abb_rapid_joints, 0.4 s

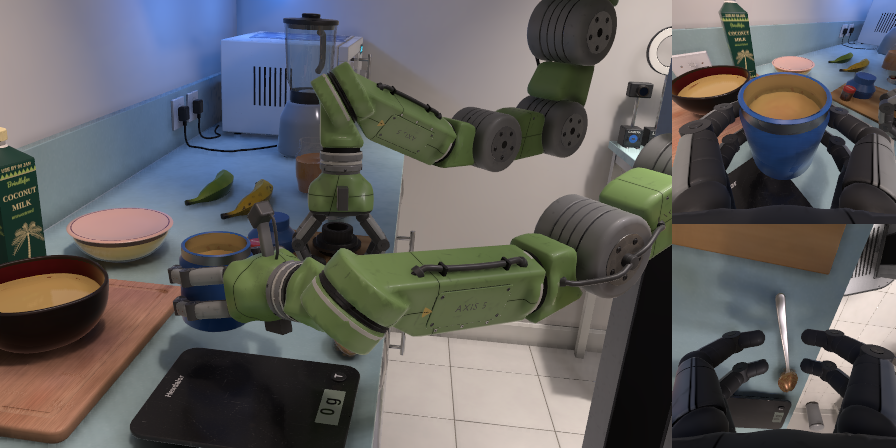R joints -22 8 68 38 62 -142 -90, 537 23 53, 0 13 -99, -99 17 2, 35, tips 18 -26 131, 18 25 131, -18 26 131, -18 -26 132. L joints 17 27 32 37 103 -98 39, 717 140 111, 44 -85 -28, -89 -46 0, 76, tips 19 46 146, 18 -46 146, -18 -47 147, -18 48 147. Torso joints 716. Base. Camera 745 843 437, -22 -91 -34, -97 22 4
T_ROB_R: MoveAbsJ [-22.4,7.8,67.6,37.7,62.3,-141.7,-89.9], vmax, fine, tool0;
T_ROB_R: g_MoveTo 35.5;
T_ROB_R: Set_thumb [18.5,-26.1,131.4];
T_ROB_R: Set_index [18.4,25.3,131.3];
T_ROB_R: Set_middle [-18.4,25.8,131.4];
T_ROB_R: Set_ring [-18.4,-25.8,131.6];
T_ROB_L: MoveAbsJ [16.6,26.7,32.3,37.3,102.6,-97.9,38.8], vmax, fine, tool0;
T_ROB_L: g_MoveTo 75.8;
T_ROB_L: Set_thumb [18.6,46.2,146.5];
T_ROB_L: Set_index [18.4,-45.7,146.5];
T_ROB_L: Set_middle [-18.4,-47.1,146.6];
T_ROB_L: Set_ring [-18.4,47.6,146.6];
Set_torso [715.7];
Set_base [0.0,0.0,0.0];

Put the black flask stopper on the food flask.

T_ROB_R: MoveAbsJ [-22.5,7.7,67.7,37.8,62.3,-141.7,-89.8], vmax, fine, tool0;
T_ROB_R: g_MoveTo 125.1;
T_ROB_R: Set_thumb [18.5,-70.7,147.8];
T_ROB_R: Set_index [18.4,70.2,147.8];
T_ROB_R: Set_middle [-18.4,70.1,147.5];
T_ROB_R: Set_ring [-18.4,-70.1,147.7];
T_ROB_L: MoveAbsJ [16.7,26.5,32.5,37.5,102.6,-98.0,39.0], vmax, fine, tool0;
T_ROB_L: g_MoveTo 61.3;
T_ROB_L: Set_thumb [18.6,15.4,141.5];
T_ROB_L: Set_index [18.4,2.3,132.5];
T_ROB_L: Set_middle [-18.4,0.9,133.6];
T_ROB_L: Set_ring [-18.4,-1.2,133.7];
Set_base [0.0,0.1,0.0];
